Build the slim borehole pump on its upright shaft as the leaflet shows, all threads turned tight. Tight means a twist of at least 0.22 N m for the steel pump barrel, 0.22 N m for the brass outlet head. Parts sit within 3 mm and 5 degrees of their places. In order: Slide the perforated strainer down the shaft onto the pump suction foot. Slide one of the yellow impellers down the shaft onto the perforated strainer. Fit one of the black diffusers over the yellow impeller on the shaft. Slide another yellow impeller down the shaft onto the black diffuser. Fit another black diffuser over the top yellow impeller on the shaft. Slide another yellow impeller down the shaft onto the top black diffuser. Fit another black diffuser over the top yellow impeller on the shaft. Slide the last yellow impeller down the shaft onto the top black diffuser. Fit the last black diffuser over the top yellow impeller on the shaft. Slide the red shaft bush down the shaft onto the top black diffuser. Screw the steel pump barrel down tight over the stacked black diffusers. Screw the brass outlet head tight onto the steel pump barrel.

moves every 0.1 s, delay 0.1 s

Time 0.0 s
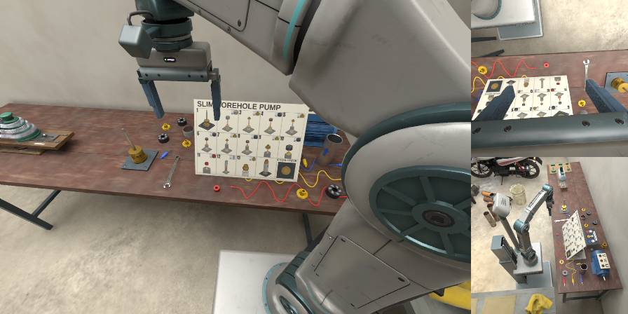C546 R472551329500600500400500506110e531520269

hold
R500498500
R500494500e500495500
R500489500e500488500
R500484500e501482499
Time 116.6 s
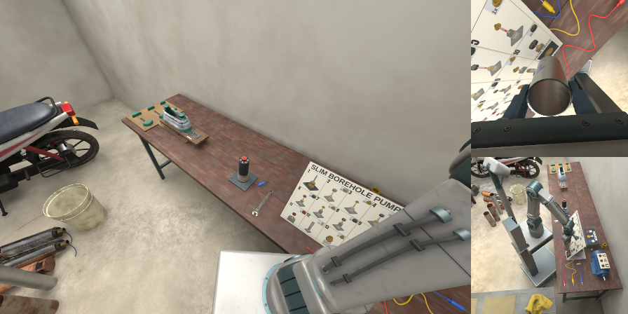C546 R617637288501600500512499401058e554521268

R457491537500487500500
R457491538500487500500
R456491539500487500500
R457492538500487501500
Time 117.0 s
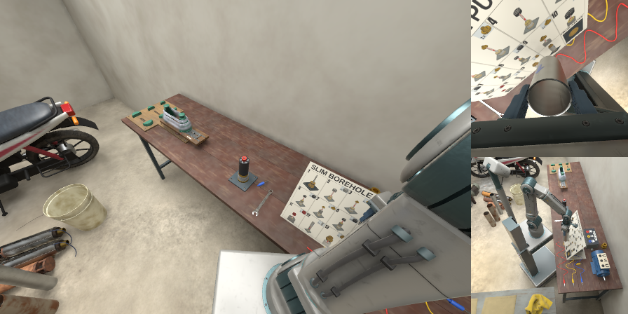C546 R599633303500600500530500405058e541520267

R457492538500487501500
R458492539501488500500
R457491539501488500500
R457491539500487500500
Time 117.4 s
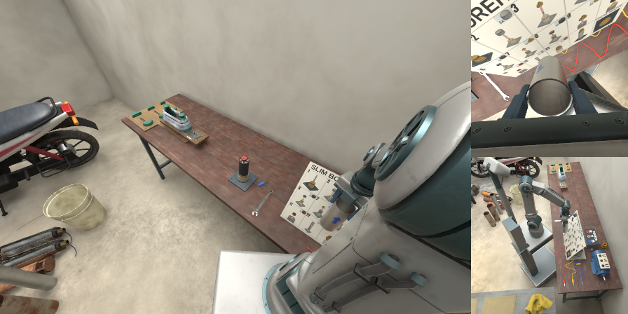C546 R581631319501600500546500411058e534519265

R458492540500487501500
R458493540500487501500
R458493540500487501500
R457493540500487500500
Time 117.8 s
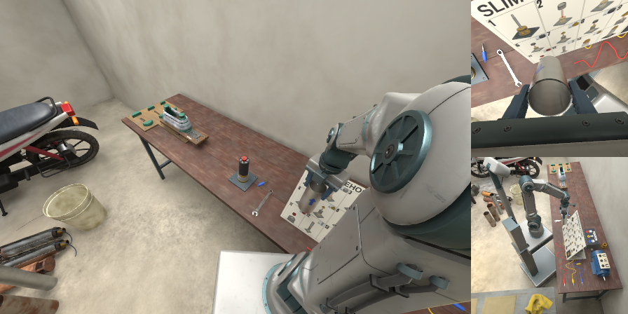C546 R563628334500600499562499422058e534519267

R458493541501488500500
R458493540501488500500
R458493540500487501500
R457493540500487501500
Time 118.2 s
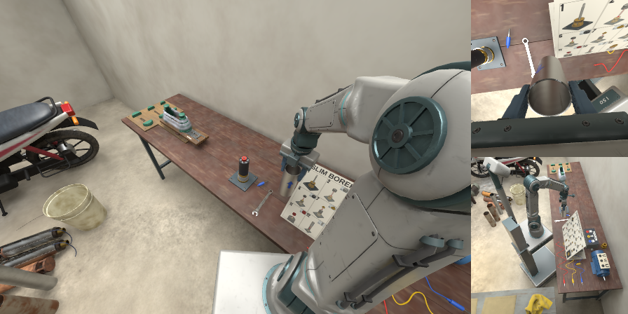C546 R545625351501600500575499434058e539520275

R458493540501488501500
R458492539501488500500
R458491539500487500500
R458490539500487500500
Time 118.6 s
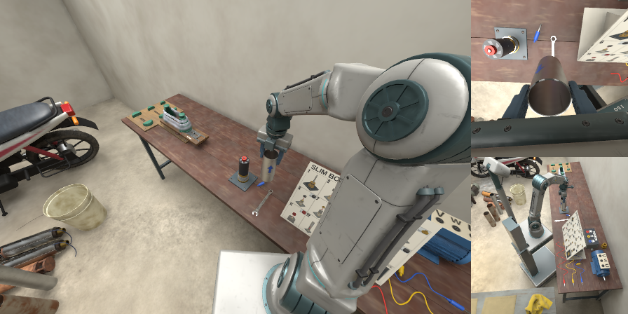C546 R528623367500600500586499448058e545523289

R459489538500488501500
R460488536501489501500
R465493532501490500500
R471500527501491500500
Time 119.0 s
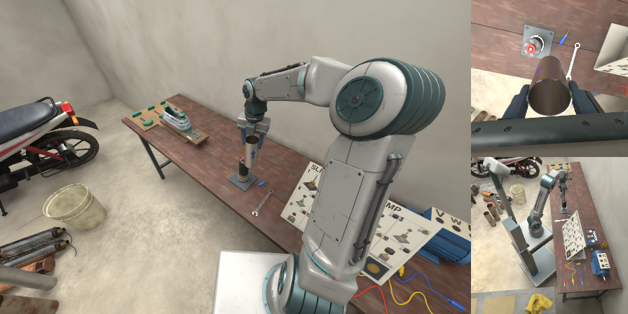C546 R511619382500600500593500464058e546530305

R483509516
R494514506500498501500
R500510499
R501503499500500500500
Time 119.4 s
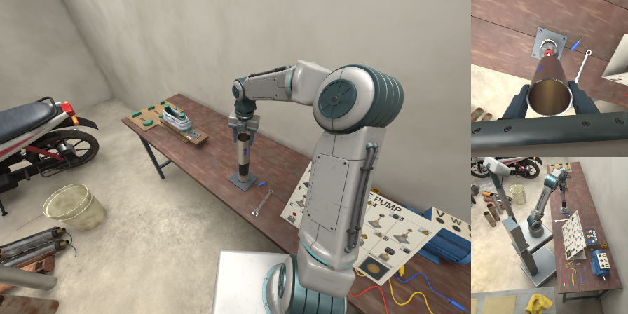C546 R505623388500600500595500470058e545535315

hold
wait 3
R501498499
hold
hold
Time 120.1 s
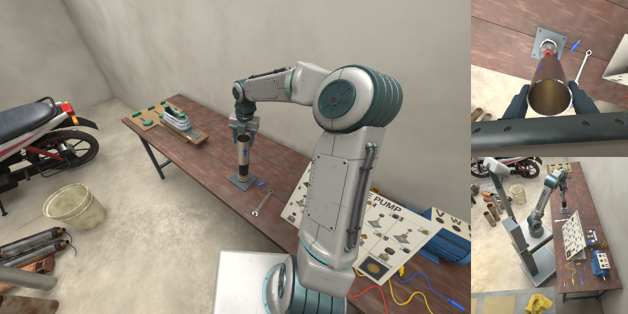C546 R505623388500600500595500470058e545535315

hold
R503499508
R505500517
R506502519
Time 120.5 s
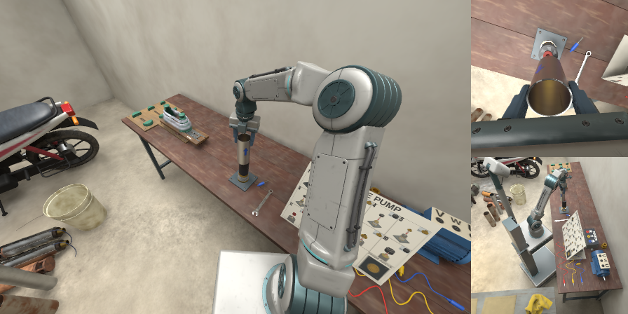C546 R506623390500600500595500470058e545535316

R504504514
R501508506
R500512502
R500512500
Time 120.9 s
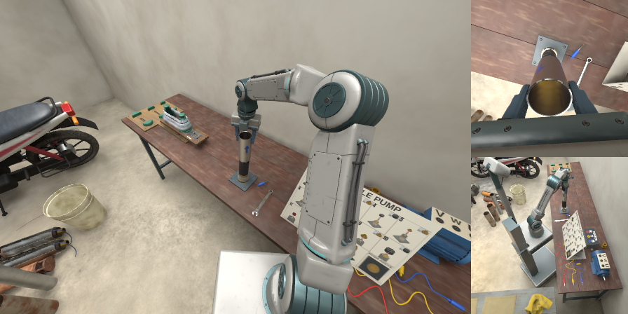C546 R507627395500600500595500470058e545539321

R500508500
R500506499
R500508499
R500514499
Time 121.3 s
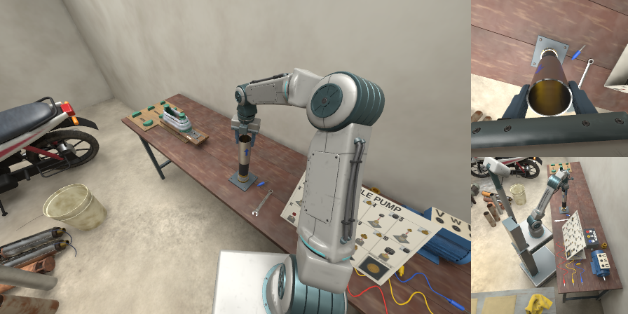C546 R507631395500600500595500470058e546540322

R500519500
R500527500
R500534500
R501538500
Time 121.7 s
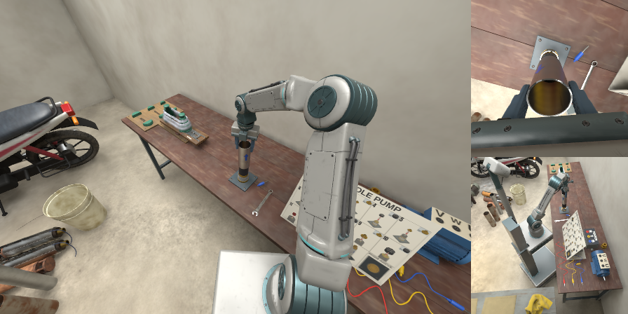C546 R507641395500600500595500470058e546543325

R500536499
R500527499
R500517499
R500510500
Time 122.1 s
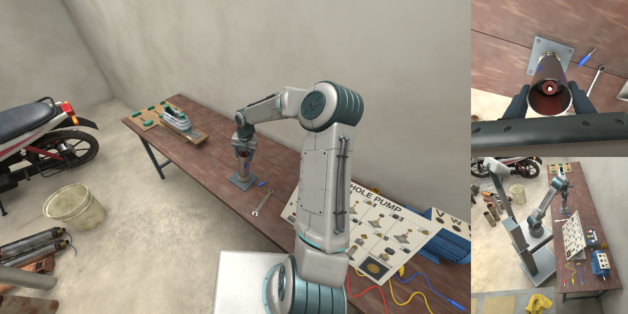C546 R507655395500600500595500470058e545548331

R500507500
R500504500
R500504500500504500500
R500504500500523499500
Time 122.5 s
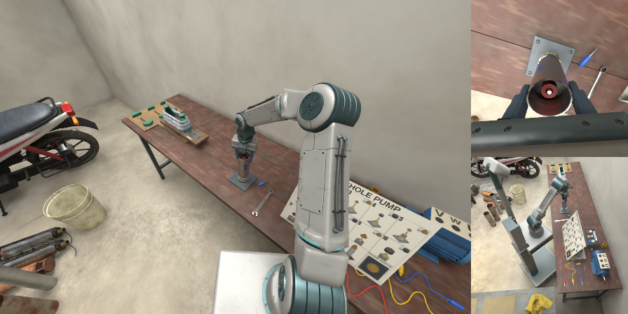C546 R507656396500600500595500470058e545549332

R500504500500544499500
R500504500500556499500
R500504500500558499500
R500504500500559499500
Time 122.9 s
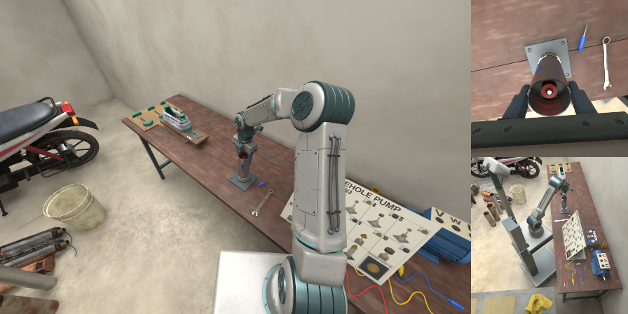C546 R507656396500600500561500420058e541548331

R500503500500559499500
R500503500500559500500
R500503500500559500500
R500503499500559500500
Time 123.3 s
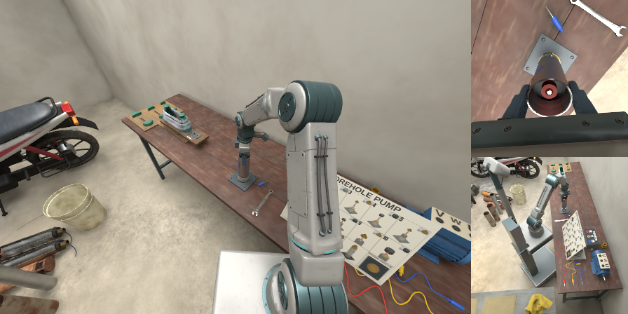C546 R507656396500600500482500402058e533546329

R500503499500559500500
R500503499500559500500
R500503499500559500500
R500503499499559500500
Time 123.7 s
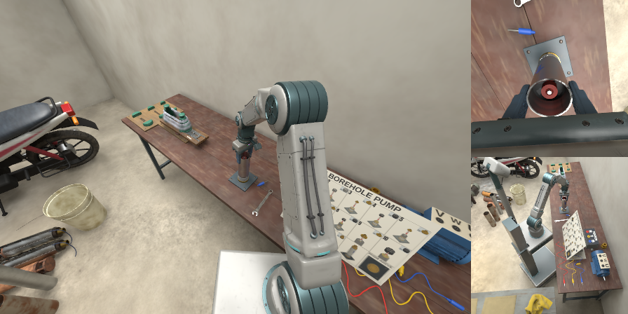C546 R507657396500600500415500447058e526545327

R500503499499559500500
R500503499499559500500
R500503499499558500500
R500502499499559500500
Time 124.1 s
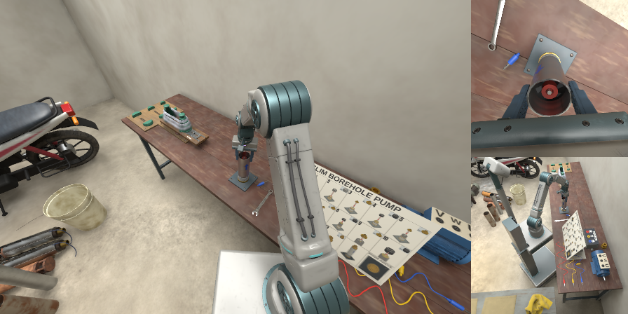C546 R507657396500600501404500526058e518545326

R500502499499559500500
R500502499500559500500
R500502499500559500500
R499502500500559500500
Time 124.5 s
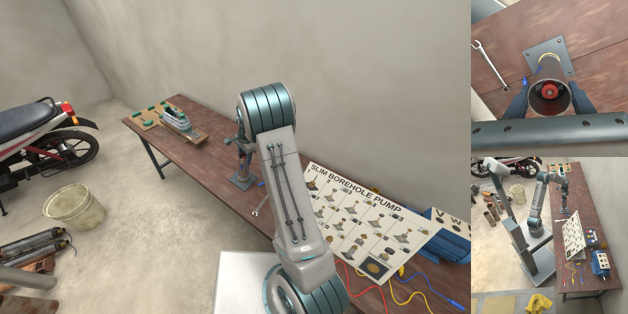C546 R507657395500600500454500589058e511546324

R499502500500559500500
R500502500500559500500
R500502500500559500500
R500502500500559500500
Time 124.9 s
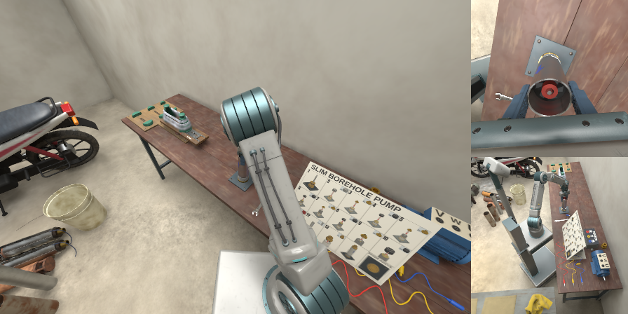C546 R507657395500600500535500594058e504548323

R500502500499559500500
R500502500499559500500
R500502500499558500500
R500502500499559500500
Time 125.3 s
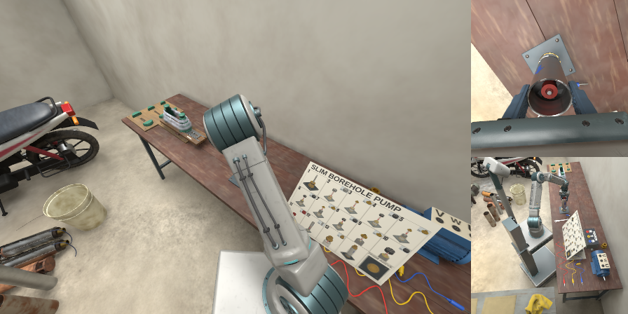C546 R507657395500600501593500538058e496551322

R500502500499555500500e471520498
R500501500499536500500
hold
R500501500500503500500
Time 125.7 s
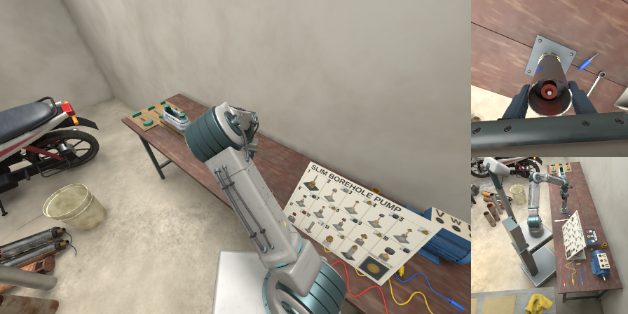C546 R507657395500600500597500477058e487557320

hold
hold
R500502501500500500515
hold
hold
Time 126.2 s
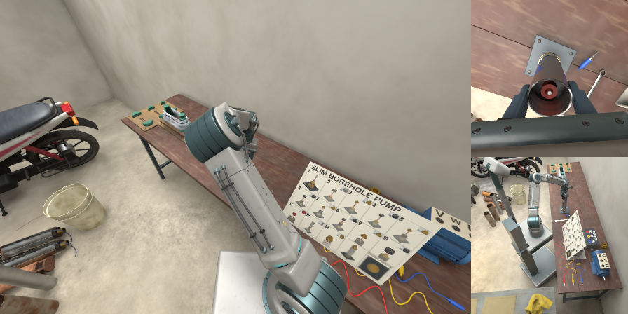C546 R507657395500600500597500477062e486557320

hold
R500500499500497500500
R500500499500477500500
R500500500500456500500
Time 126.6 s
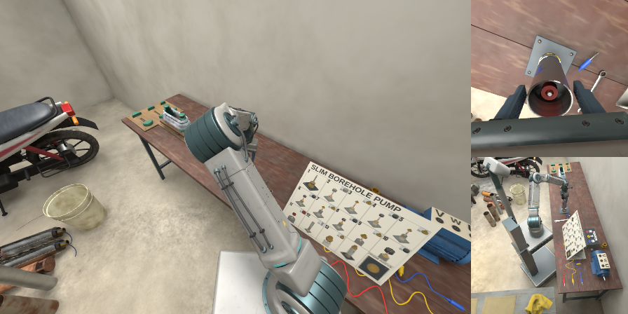C546 R507658395500600500598500478073e486557320

R501500500500444500500e516490503
R501500500500441500500
R500500500500441500500
R500499500500441500500
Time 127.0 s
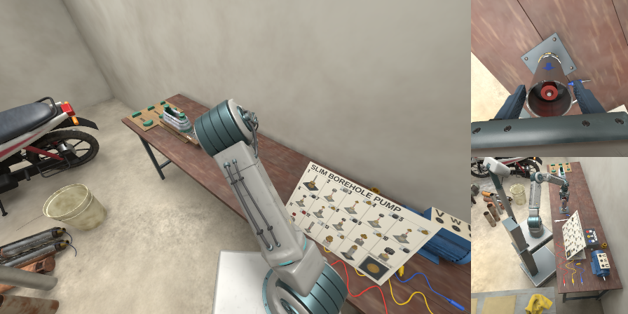C546 R507658395500600500588500547073e492553321

R500499500500442500500
R500500500500442500500
R500500500500441500500
R501500499499441500500
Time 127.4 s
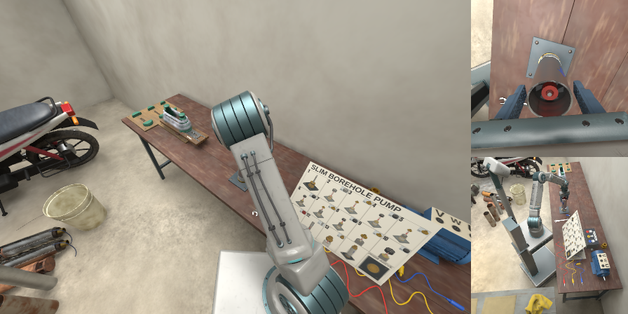C546 R507658395500600500524499597073e500549322

R500500500499441500500
R500500500500442501500
R500500500500442501500
R501500499500442500500
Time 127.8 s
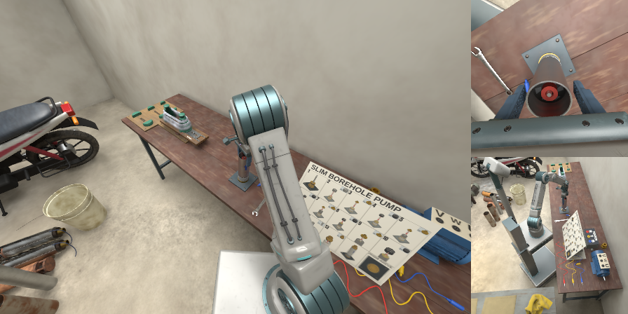C546 R507658395500600500444500583073e509547324

R500500500500441500500
R500500500500441500500
R500500500500442500500
R500500500500442500500e515500504
